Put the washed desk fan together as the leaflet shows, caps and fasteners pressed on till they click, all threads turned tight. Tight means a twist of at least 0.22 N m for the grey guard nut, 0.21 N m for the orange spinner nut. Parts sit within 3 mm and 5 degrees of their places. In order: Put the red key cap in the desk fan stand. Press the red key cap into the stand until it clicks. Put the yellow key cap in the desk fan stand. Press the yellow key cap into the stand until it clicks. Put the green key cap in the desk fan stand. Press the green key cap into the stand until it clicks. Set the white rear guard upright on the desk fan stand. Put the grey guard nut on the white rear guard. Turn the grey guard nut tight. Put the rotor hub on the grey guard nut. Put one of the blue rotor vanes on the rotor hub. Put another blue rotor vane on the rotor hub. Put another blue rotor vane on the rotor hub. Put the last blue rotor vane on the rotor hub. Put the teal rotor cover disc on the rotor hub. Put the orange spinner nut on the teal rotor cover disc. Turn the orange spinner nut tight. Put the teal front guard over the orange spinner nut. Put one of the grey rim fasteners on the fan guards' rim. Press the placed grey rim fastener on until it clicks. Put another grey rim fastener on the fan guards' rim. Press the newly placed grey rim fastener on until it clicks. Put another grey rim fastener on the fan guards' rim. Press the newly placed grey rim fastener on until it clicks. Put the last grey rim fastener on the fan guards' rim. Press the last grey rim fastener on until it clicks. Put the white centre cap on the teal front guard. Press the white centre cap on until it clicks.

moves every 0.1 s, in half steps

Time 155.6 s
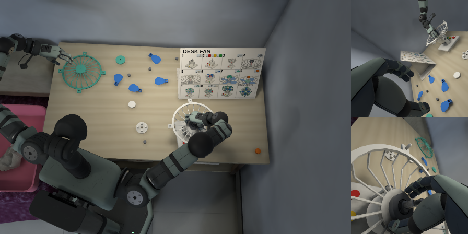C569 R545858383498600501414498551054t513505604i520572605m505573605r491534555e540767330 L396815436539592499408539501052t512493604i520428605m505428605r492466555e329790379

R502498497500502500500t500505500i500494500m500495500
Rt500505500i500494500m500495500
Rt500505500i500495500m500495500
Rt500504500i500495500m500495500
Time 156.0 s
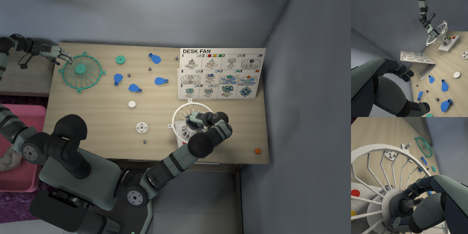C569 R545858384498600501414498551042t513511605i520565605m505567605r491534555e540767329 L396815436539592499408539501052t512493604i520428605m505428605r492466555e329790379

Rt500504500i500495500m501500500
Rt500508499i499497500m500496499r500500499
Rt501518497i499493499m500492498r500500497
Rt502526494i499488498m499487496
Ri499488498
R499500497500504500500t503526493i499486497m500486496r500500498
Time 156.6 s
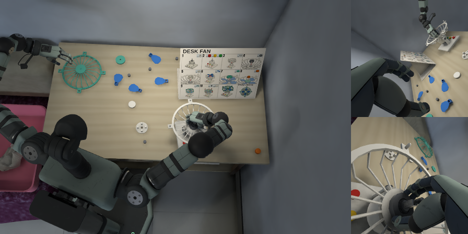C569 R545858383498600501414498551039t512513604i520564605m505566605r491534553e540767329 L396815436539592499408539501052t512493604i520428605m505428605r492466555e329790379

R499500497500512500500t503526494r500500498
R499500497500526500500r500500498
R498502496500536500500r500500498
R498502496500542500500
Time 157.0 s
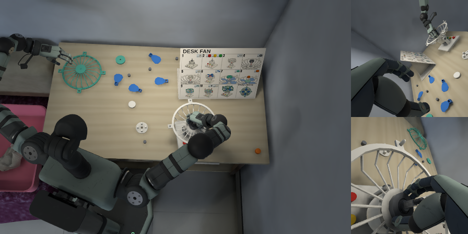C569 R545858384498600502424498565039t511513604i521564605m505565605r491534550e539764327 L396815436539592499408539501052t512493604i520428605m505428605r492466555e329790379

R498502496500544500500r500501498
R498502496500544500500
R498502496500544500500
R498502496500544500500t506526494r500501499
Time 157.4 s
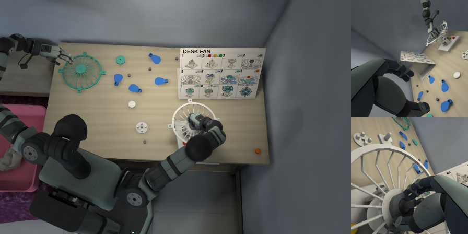C569 R545858384499600502448497585038t511513604i521563605m505565605r491535548e537759324 L396815436539592499408539501052t512493604i520428605m505428605r492466555e329790379

R498502496500544500500
R498502496500544500500
R498502496500544500500
R498502496500544500500
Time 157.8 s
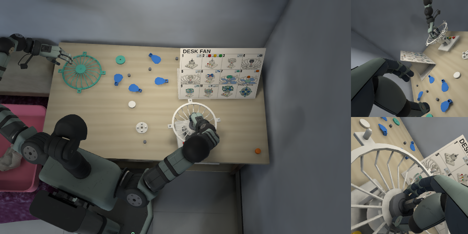C569 R545858384500600503474497597038t511513604i521563605m505565605r491536548e534755323 L396815436539592499408539501052t512493604i520428605m505428605r492466555e329790379

R498502496499544502500
R497502498499544502500
R497502498500544500500t506526493i497487497r500501499
R495502497500542500500e477488514
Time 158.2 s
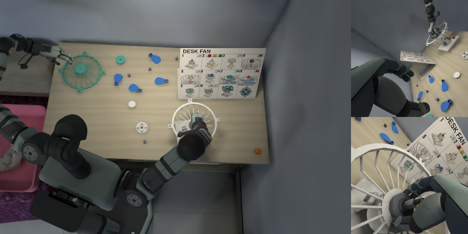C569 R545858384500600503510497599039t512513604i521564605m505565605r491536547e529752324 L396815436539592499408539501052t512493604i520428605m505428605r492466555e329790379

R495502497500542500500
R498502496500544500500
R497502498500544500500
R497502498500544500500
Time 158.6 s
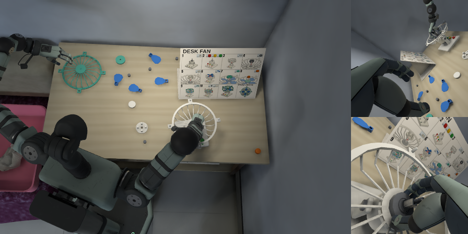C569 R545858384501600503540497592039t513514604i520564605m505565605r491537547e523749328 L396815436539592499408539501052t512493604i520428605m505428605r492466555e329790379

R497500498500544500500
R497500498500544500500
R497502498500544500500
R497500498500544500500
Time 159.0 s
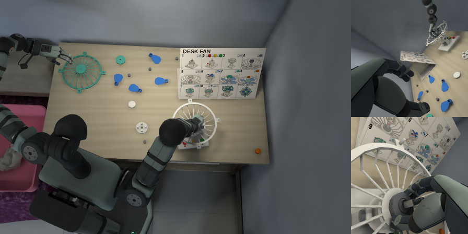C569 R545858384502600502567497574039t513514604i520564605m505565605r491537547e513748335 L396815436539592499408539501052t512493604i520428605m505428605r492466555e329790379

R497500498500546500500
R498500499500546500500
R498500499500544500500
R499500497500544500500
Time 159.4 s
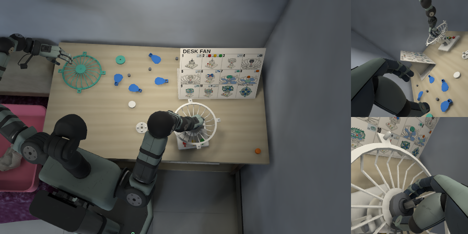C569 R545858384502600501587497550038t511514604i520564605m505566605r491537547e504750342 L395815436539592499408539501052t512493604i520428605m505428605r492466555e329790379

R499500497500544500500
R499500497500534500500
R502500497500496500500t510525494i498485498
hold
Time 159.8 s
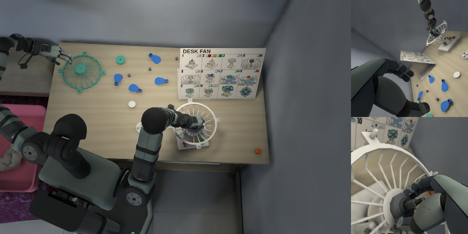C569 R544858384503600501594497535038t508514604i521564605m506566605r491537547e500751345 L395815437539592499408539501052t512493604i520428605m505428605r492466555e329790379

Rt512525493i497486497
hold
hold
R500500500500506500500
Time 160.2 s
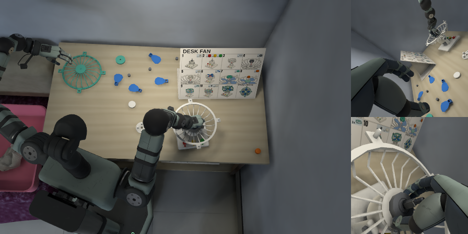C569 R545858384503600501592497538038t511514604i521564605m506565605r491537547e501751344 L395815436539592499408539501052t512493604i520428605m505428605r492466555e329790379

R501502498500512500500
R499502497500514500500
R499502497500512500500
Rt512526493m499487497
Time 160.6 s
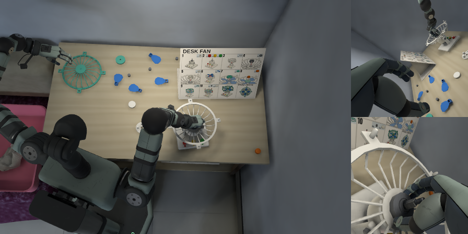C569 R544858384503600501595497532038t509514604i521564605m506565605r491537547e500751345 L395815436539592499408539501052t512493604i520428605m505428605r492466555e329790379

hold
R501502498502504501500
hold
Rt514526493i497485497
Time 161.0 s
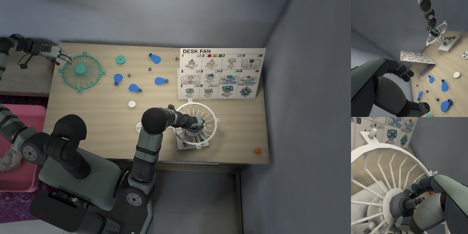C569 R544858384503600501595497531038t509514604i521564605m505565605r491537547e500751345 L395815436539592499408539501052t512493604i520428605m505428605r492466555e329790379

Rt511520496i498489498m499490498
Rt504507500i499496500m500497500
Rt500499500i500501500m500501500
hold
R499500497t501500500i500501500m500501500
Rt501500500i500501500m500501500
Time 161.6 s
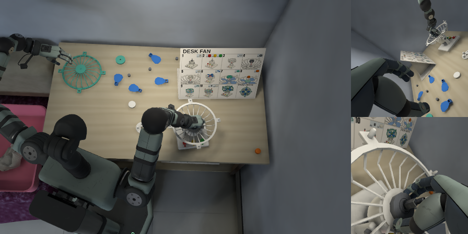C569 R544858384502600501595497530042t508512604i521566605m505567605r491537547e500751345 L396815436539592499408539501052t512493604i520428605m505428605r492466555e329790379

Rt501497500i500503500m500503500
Rt502493500i499507500m500507500r500499502
Rt503492500i499508500m500508500r500498505
Rt503495500i499504500m500504500r500498505
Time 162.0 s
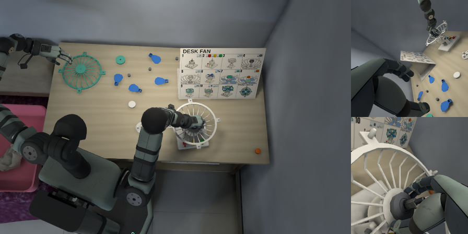C569 R544858384502600501595497530056t511506604i520573605m505574605r491535550e500751345 L395815436539592499408539501052t512493604i520428605m505428605r492466555e329790379

Rt503498500m501500500r500498505
Rm500498500r500499504
R502496497t501499501i500501500m500501500
R499474497500496500500t500497501i500504500m500504500
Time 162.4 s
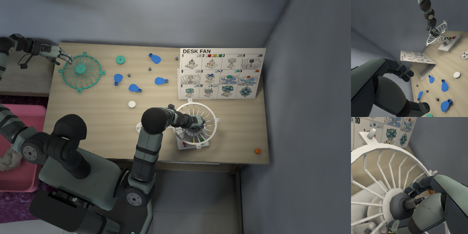C569 R544858384502600501595497530057t513504604i520574605m505574605r491534555e500751345 L396815436539592499408539501052t512493604i520428605m505428605r492466555e329790379

R497448498500488500500r500500501
R482432498500470500500t500498500
R466432498499450502500
R448444501499438502500
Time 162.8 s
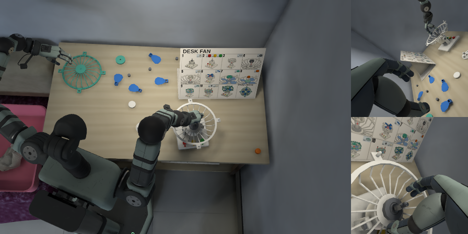C569 R539844384502600501584498554063t513501605i520577605m505577605r491533555e498742334 L395815436539592499408539501052t512493604i520428605m505428605r492466555e329790379

R437462503499436502500
R431478505499434502500
R433488506501434503500
R437494503501434503500
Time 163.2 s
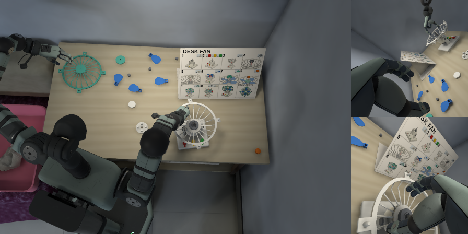C569 R524840386501600502549498587063t513501605i520577605m505577605r491533555e500737322 L395815436539592499408539501052t512493604i520428605m505428605r492466555e329790379

R438500502499432502500
R438506502499432502500
R440510503499434502500
R442512502500434500500
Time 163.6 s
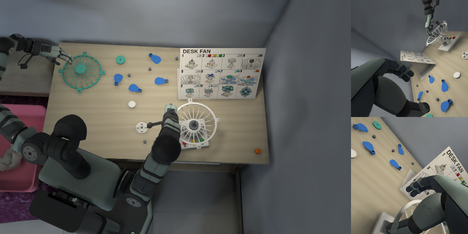C569 R511841386500600501503499600063t513501605i520577605m505577605r491533555e509737317 L396815436539592499408539501052t512493604i520428605m505428605r492466555e329790379

R442516502500432500500
R444520503499432502500
R447522502499434502500
R447526502500434500500
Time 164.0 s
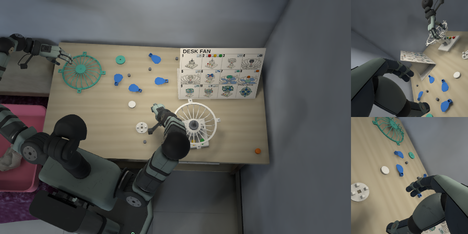C569 R499846387500600500455499589063t513501605i520577605m505577605r491533555e517742322 L396815436539592499408539501052t512493604i520428605m505428605r492466555e329790379

R447530502500434500500
R448534501499432502500
R451538500499432502500
R455546500502434501500
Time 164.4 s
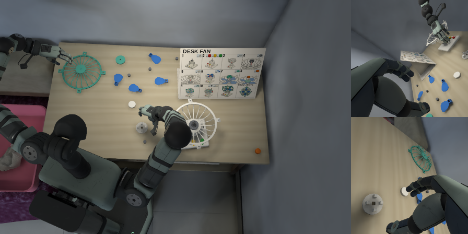C569 R488854388500600500418500557063t513501605i520577605m505577605r491533555e519749333 L395815436539592499408539501052t512493604i520428605m505428605r492466555e329790379

R457554502502434501500
R460560501500436500500
R467564501500438500500
R478560498500448500500
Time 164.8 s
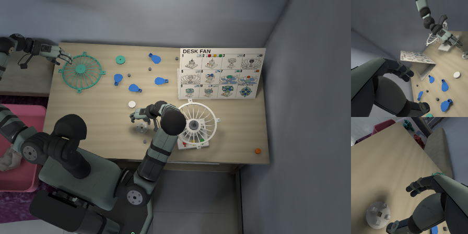C569 R480867389500600500401500514063t513501605i520577605m505577605r491533555e515761347 L395815436539592499408539501052t512493604i520428605m505428605r492466555e329790379

R488552497500460500500
R495538497500474500500
R499526497500484500500
R501514498500490500500
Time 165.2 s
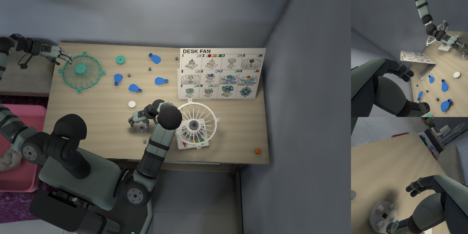C569 R479875389500600499400500496063t513501605i520577605m505577605r491533555e512769355 L396815436539592499408539501052t512493604i520428605m505428605r492466555e329790378

R501510498
R501504498502498501500
hold
R502498497500500500500
hold
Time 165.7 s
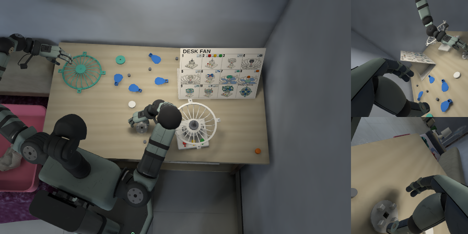C569 R479875389500600500400500494063t513501605i520577605m505577605r491533555e512770355 L395815436539592499408539501052t512493604i520428605m505428605r492466555e329790378

hold
Rt500499500i499502500m500495499
Rt500495500i497506500m499481493
Rt500491499i495510499m499464475
Rt500490499i494509499m500466463
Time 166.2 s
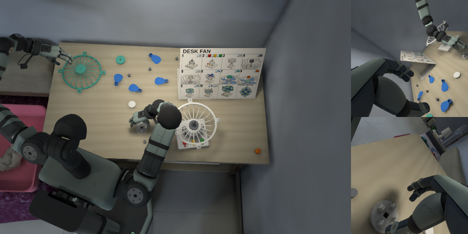C569 R479875389500600500400500494060t513497605i517583605m504556597r491533555e512770355 L395815436539592499408539501052t512493604i520428605m505428605r492466555e329790379

Rm501480469
Ri498502499m501494484
Rm500498494
Rt500499500m500500496
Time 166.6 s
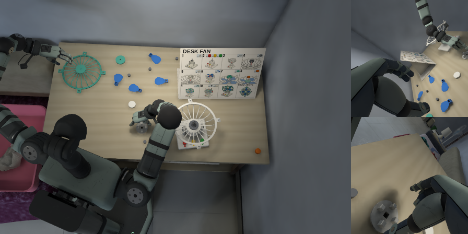C569 R479875389500600500400500494059t513490603i513587605m505536566r491533555e512770355 L395815436539592499408539501052t512493604i520428605m505428605r492466555e329790379

hold
hold
R504520500502500501500t500502501i499498501m500500499
R510542504t500505501i499495500
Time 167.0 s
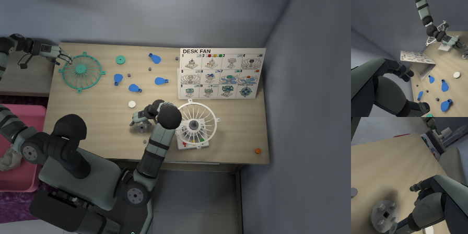C569 R479877389500600500400500494059t513490603i513586605m505537563r491533555e513771356 L395815436539592499408539501052t512493604i520428605m505428605r492466555e329790379

R510548504502498501500t500508501
R506540501t500504501i500496500
R501530498t500505500i500495500
R499520497t500505500i500494500
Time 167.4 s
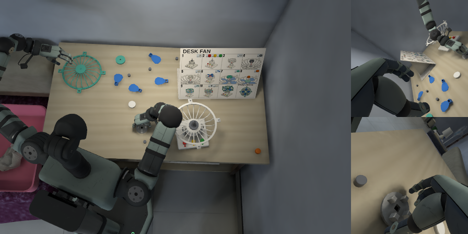C569 R481886390500600500400500493049t513496605i512579605m505536562r491533555e513779359 L396815436539592499408539501052t512493604i520428605m505428605r492466555e329790379

R499510497t500504500i500495500
Rt500504500i500495500
Rt500504500i500495500
Rt500504500i500495500
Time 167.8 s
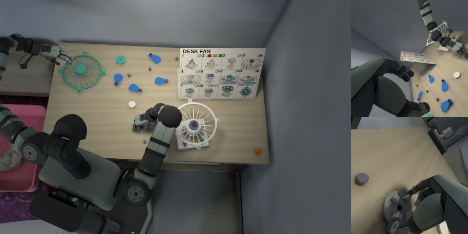C569 R480887390500600501400500493039t513502605i512572605m505536562r491533555e513780360 L395815436539592499408539501052t512493604i520428605m505428605r492466555e329790378

Rt500504500i500495500
Rt500504500i500495500
Ri500495500
Rt500504500i500495500
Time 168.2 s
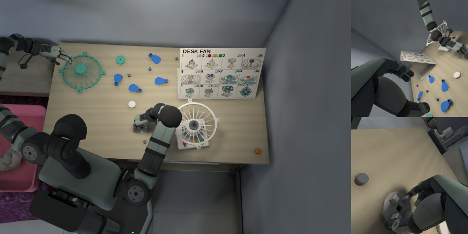C569 R480887390500600501400500493032t513506605i512567605m505536562r491533555e513780360 L395815436539592499408539501052t512493604i520428605m505428605r492466555e329790378

Rt499500500i500499500
Rt500507500i501493499m500500499r500500499
Rt501514499i502487498m500500497r500500497
Rt501518498i502483497
R502494497m500500497
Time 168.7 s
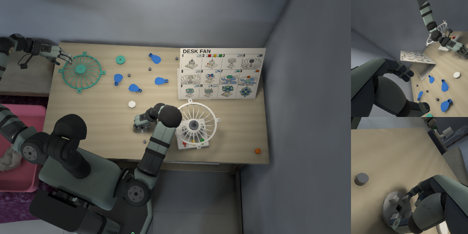C569 R480887390500600501400500493030t513508605i513565605m505536560r491534553e513780360 L396815436539592499408539501052t512493604i520428605m505428605r492466555e329790378

R502474497500502500500t501518498i501482497m500500497r500500498
R502448497500506500500r500500498
R507418497500518500500i502482496m500500497r500500498
R514398497500532500500r500500498
